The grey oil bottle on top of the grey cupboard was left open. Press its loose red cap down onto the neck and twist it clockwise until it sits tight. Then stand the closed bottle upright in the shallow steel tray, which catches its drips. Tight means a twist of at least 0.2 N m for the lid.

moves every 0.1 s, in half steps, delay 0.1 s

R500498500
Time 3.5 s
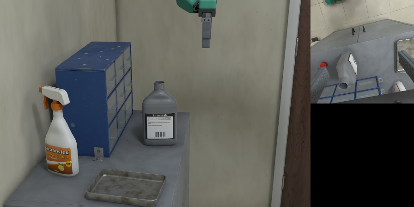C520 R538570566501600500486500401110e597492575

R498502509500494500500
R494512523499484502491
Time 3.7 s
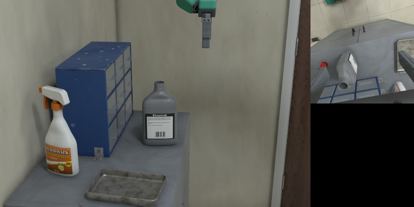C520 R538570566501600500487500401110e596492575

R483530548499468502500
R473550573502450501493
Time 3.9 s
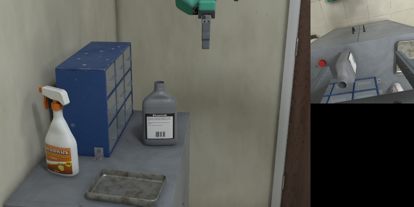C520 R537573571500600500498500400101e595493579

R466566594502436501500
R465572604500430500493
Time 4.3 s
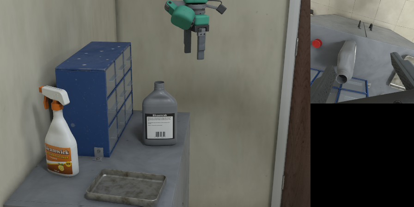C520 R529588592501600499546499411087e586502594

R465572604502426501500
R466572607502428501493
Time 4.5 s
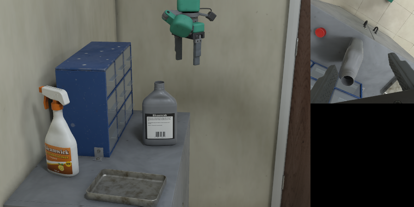C520 R525596603501600499568499427080e581508601

R463574604503430503500
R464574603503430503495
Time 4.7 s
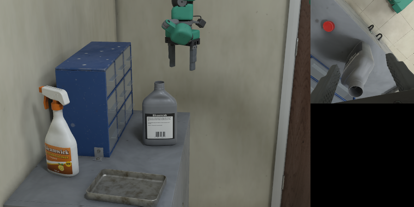C520 R521604614501600499585499447073e577515608

R467584592502436501500
R470592582502446501500
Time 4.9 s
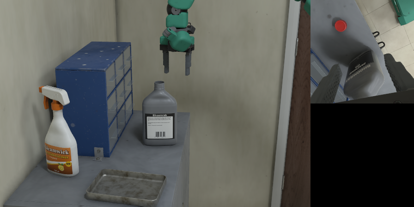C520 R517613624501600499595499469068e572523613

R478600567503460503500
R485604550503470503500
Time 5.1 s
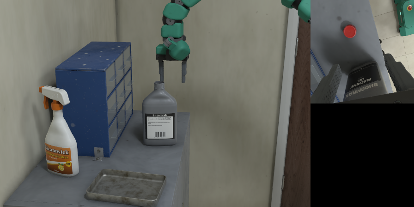C520 R515623632501600499599499485068e567531617

R490608534502482501500
R495608522502492501500
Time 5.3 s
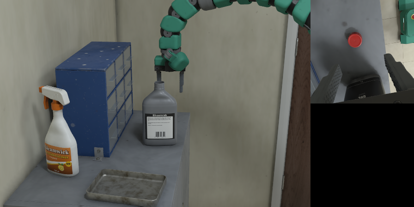C520 R513635636501600499600499492068e563539620

R498592512
R499562504
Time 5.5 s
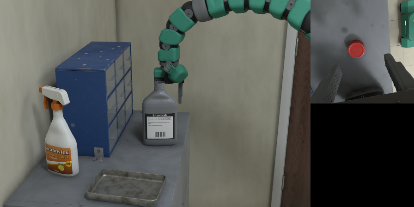C520 R513646637501600500600499493068e561546621

R502534501
R500512500500500503500
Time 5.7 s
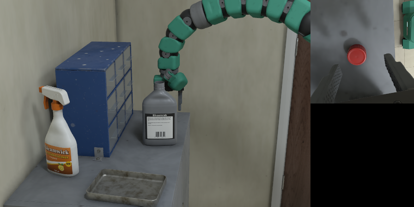C520 R513650637501600500600499493068e560549621

R501500498
hold
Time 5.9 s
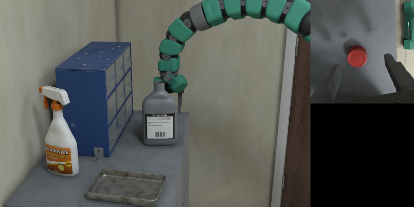C520 R513650637500600500600500493068e560549622

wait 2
R502496501
R502494501
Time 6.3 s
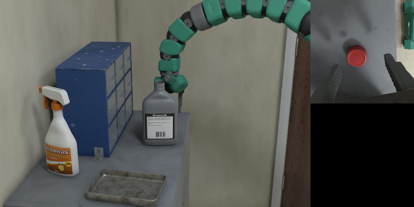C520 R513650637500600500600500493068e560549622

hold
R503496500
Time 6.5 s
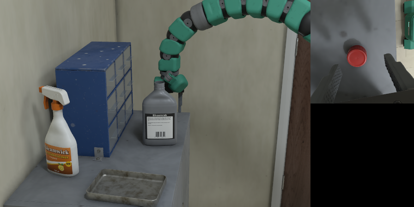C520 R513650637500600500600500493068e560549622

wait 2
R494510498500500500494
R487526497500500500489
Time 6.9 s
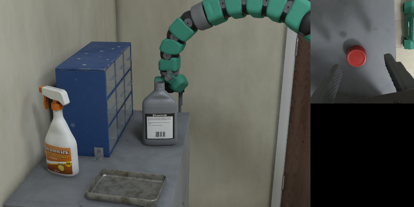C520 R513650637500600500600500493068e560550622

R485542496
R491546495500498500497
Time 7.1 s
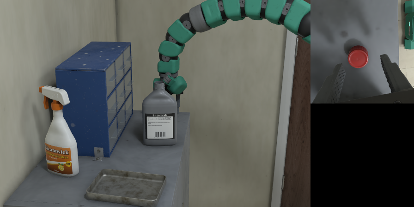C520 R511654637500600500600500493057e557554621

R495540496
R500532497
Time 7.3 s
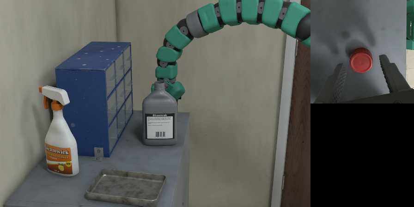C520 R510659637501600500600499494054e555558620

R503516500
hold
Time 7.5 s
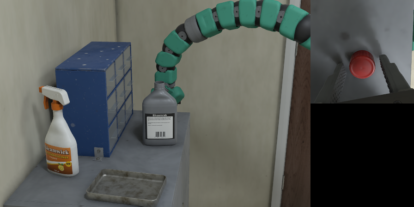C520 R510663637501600500600499494054e555560620

hold
R500496500502500501460
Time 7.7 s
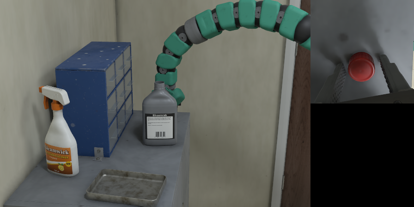C520 R510663637500600500600500494054e555559620

R500496500502500501460
R501496498500500500460
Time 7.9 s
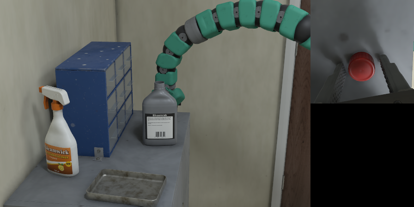C520 R510663637500600500600500494051e555559620

R501498498500500500462
hold
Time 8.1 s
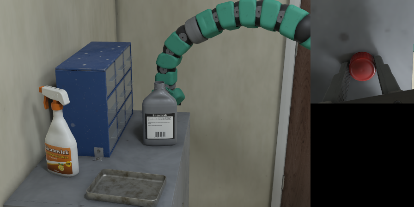C520 R510663637500600500600500494038e555559620

hold
hold
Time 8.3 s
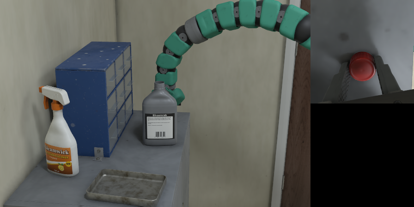C520 R510663637500600500600500494038e555559620

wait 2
R503480500
R506458499
R510422498
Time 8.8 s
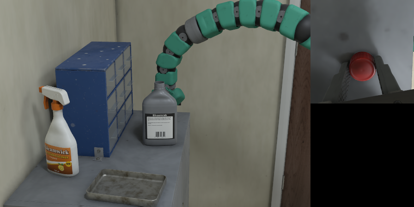C520 R510660637500600501600500494038e556556620

R511394499498498499500
R510372501498486499500
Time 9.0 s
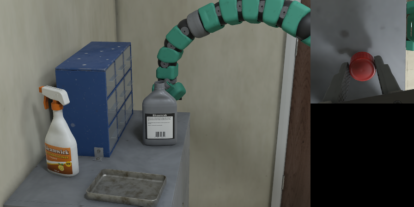C520 R511652636499600501600501494038e560548621

R510368501498472499500
R504364501500458497500
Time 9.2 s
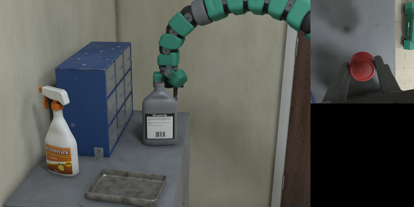C520 R512638636499600500600501501038e564538620

R503364500500448497500
R501370493500442497500
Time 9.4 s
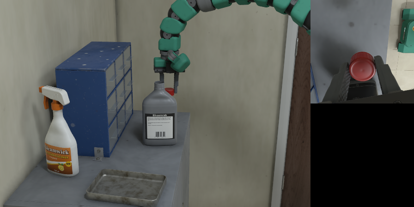C520 R513624636499600500598501518038e566530619

R498374483501438498500
R490390453501436498500
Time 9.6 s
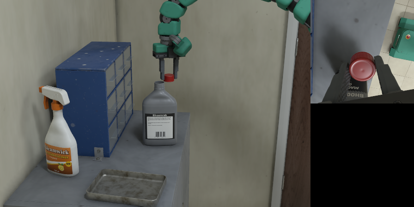C520 R512610636499600500592501539038e568524617

R484418422501436498500
R479452404501440498500
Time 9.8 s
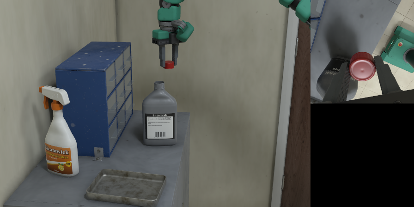C520 R511600630499600500581500559038e568519611

R478478393498448499500
R476492389498454499500
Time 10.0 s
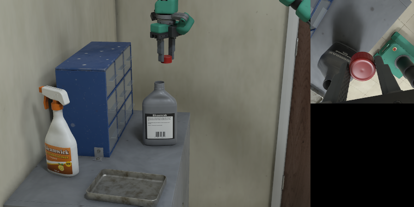C520 R509596619500600501566499575038e566518603

R479494397500458500500
R486494420499468502500
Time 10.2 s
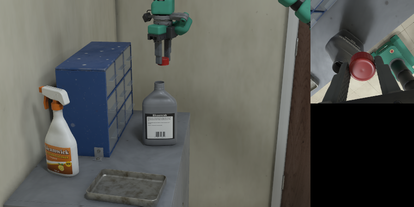C520 R506596607500600501553499585038e564518596

R491496448499478502500
R496496476
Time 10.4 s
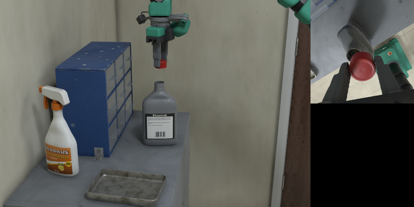C520 R504595600500600501543500590038e563519593

R499496492
hold
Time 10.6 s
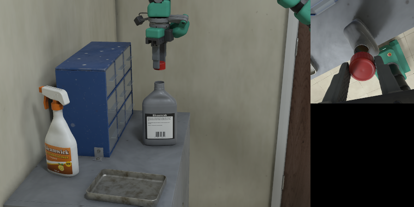C520 R504595598500600500541500591038e563519592

hold
R503510500
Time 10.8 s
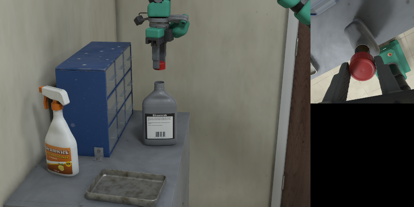C520 R503595598500600500541500591038e563519592

R502528501
R500544500
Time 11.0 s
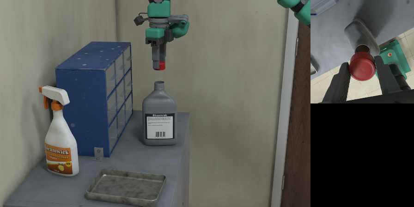C520 R504597598500600500541500591038e563520592

R500552500
R502544501
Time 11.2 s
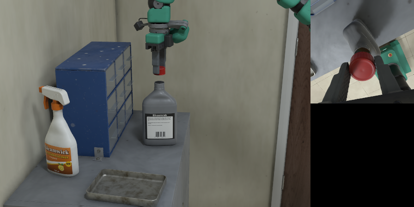C520 R503603598500600500541500591038e562522593

R502532501
R502524501
